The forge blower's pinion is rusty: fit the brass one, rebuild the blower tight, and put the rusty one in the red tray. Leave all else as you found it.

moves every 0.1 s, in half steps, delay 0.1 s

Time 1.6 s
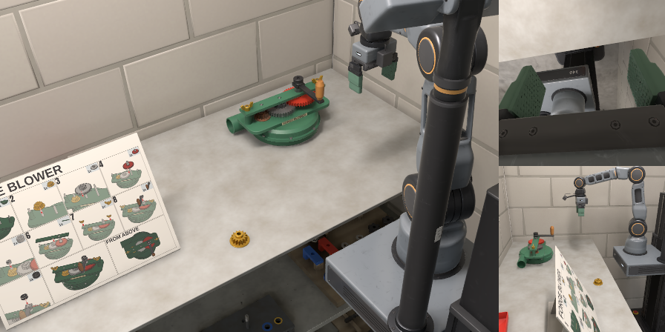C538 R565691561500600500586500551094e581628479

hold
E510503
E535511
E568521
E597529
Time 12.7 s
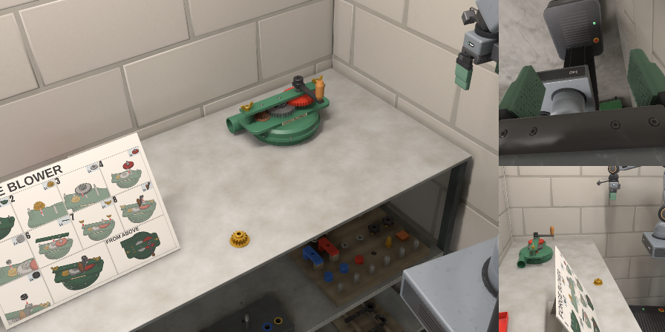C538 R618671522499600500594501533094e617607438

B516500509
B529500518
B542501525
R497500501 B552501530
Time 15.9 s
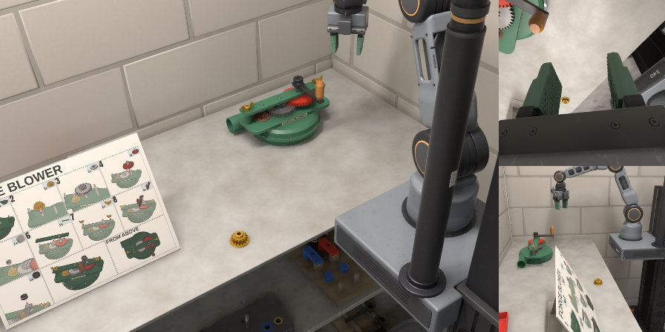C538 R549685592501600499588499453048e577616515

R430548568502594501500
R431548569502596501500
R431548569502596501500
R432548567502594501500
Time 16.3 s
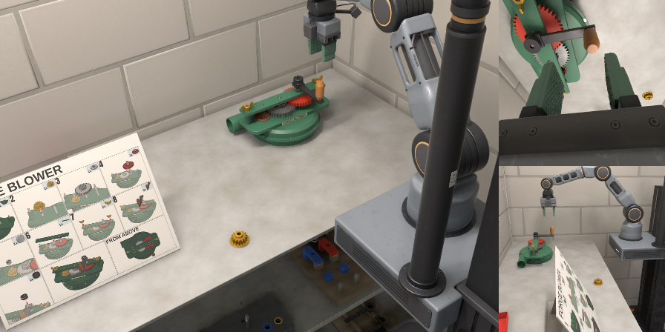C538 R535695607501600499536499407048e567629531

R431550566502592501500
R435550562502588501500
R450544549502570501500
R466534533502546501500
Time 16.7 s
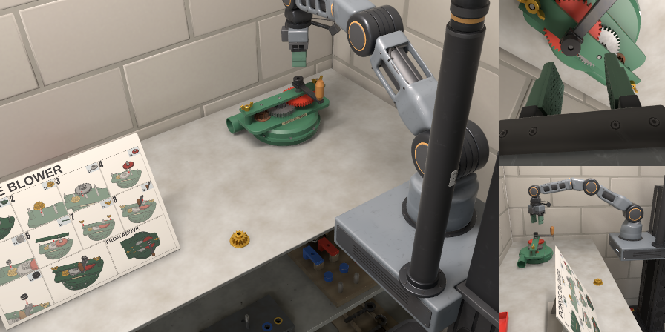C538 R522705619500600499476499403048e558651544

R484518516502524501500
hold
hold
hold
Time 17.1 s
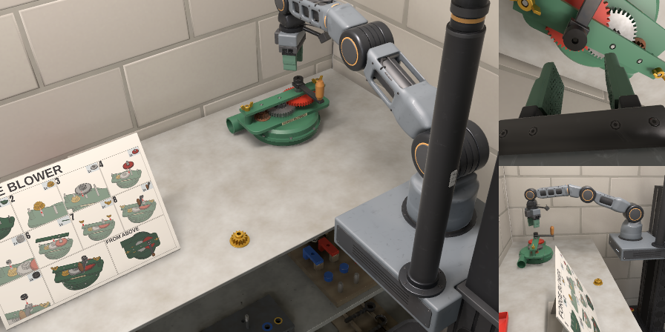C538 R520707621500600500466499406048e557657546

hold
hold
R508520502
R517542503503500499500
R517554503
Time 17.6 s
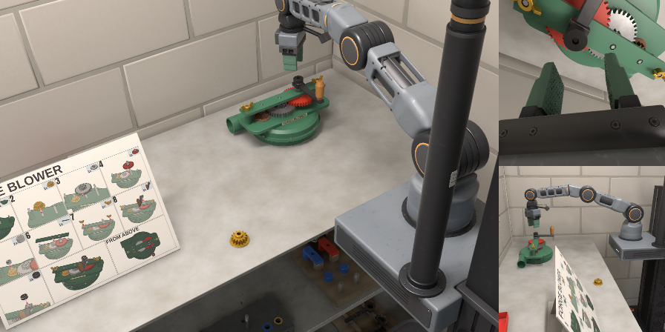C538 R521710622500600500466500406048e557655545

R512550500
R506542501
R502530501
R500516500
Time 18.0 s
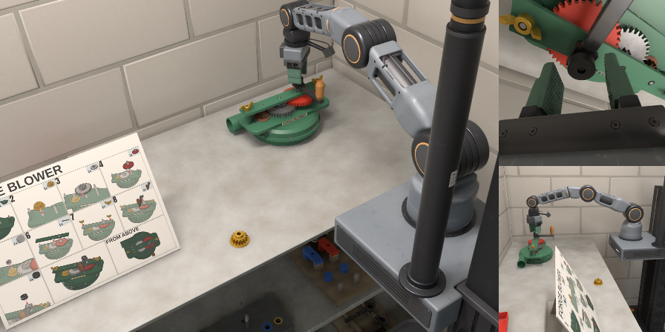C538 R523720622500600501466501406048e558656546

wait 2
R500500500500500500460
R500500500500500500460
R500500500500500500460
hold
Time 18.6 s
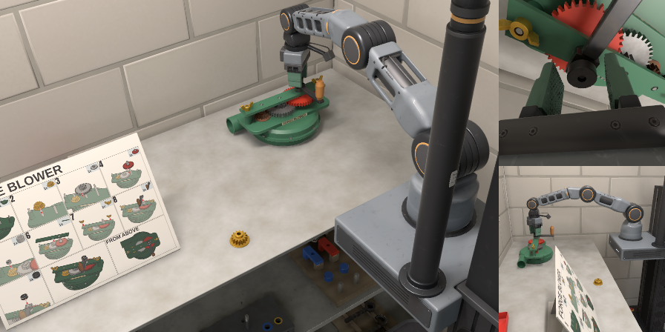C538 R523722622500600501466501406048e558656546

hold
R500500500500500500461
hold
hold
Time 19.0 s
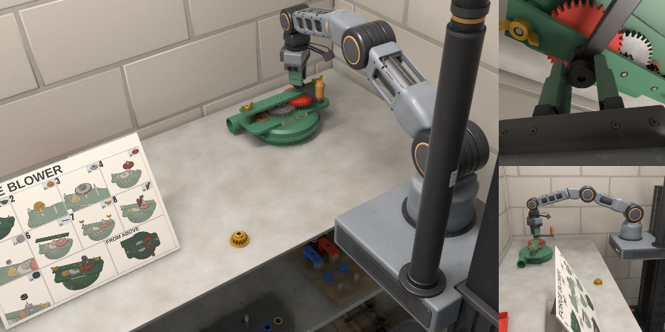C538 R523722622500600501466501406028e558656546

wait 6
R502500501
hold
hold
R501498503500454500500
R501498503500408500500
R501498503500390500500
R502498504500388500500
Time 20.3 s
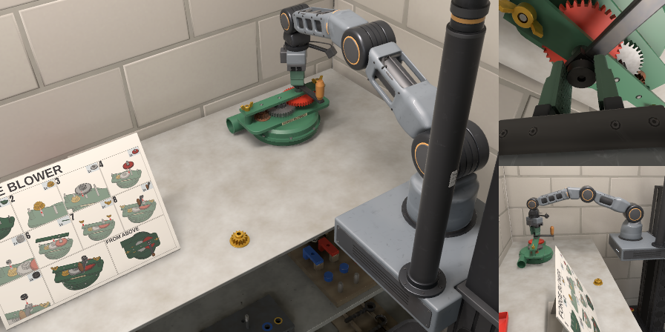C538 R523722622500600500507500400028e558656546

R504498505500388500500
R504498505500388500500
R503498507500390500500
R503498507500390500500
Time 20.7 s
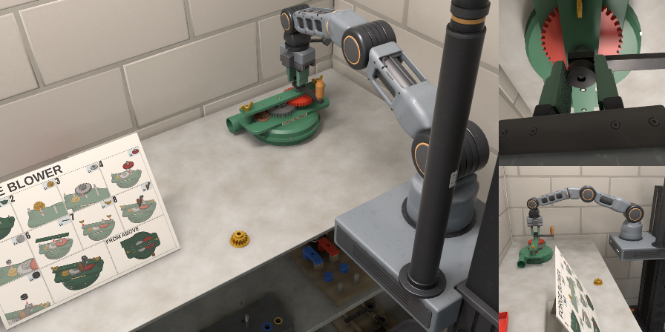C538 R523722621499600500577501437028e558656546

R503498507501388498500
R501498505501388498500
R500498507500390500500
R500498507501390498500
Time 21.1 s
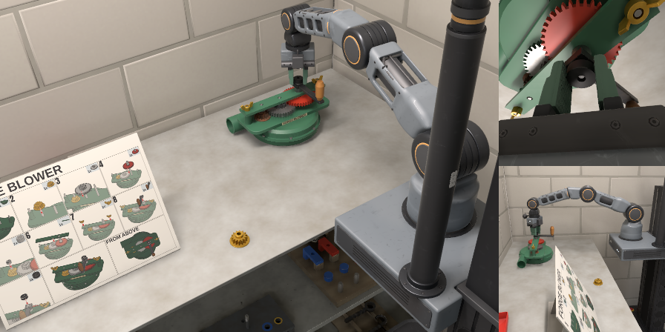C538 R523722621499600499599501512028e558657546

R500498507503388499500
R499498506502386501500
R499498506502388501500
R497498505502390501500
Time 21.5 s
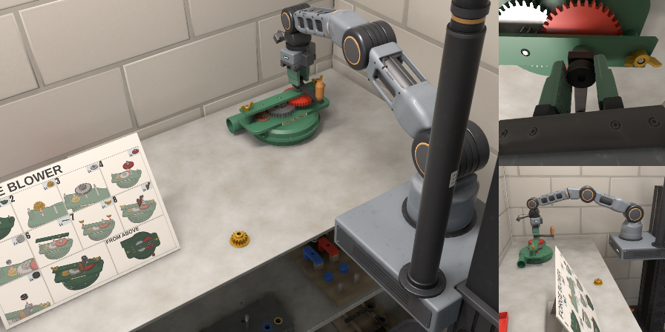C538 R524722621500600499559501581028e558657546

R497498505500390500500
R497498505500388500500
R497498505500388500500
R498498503500388500500
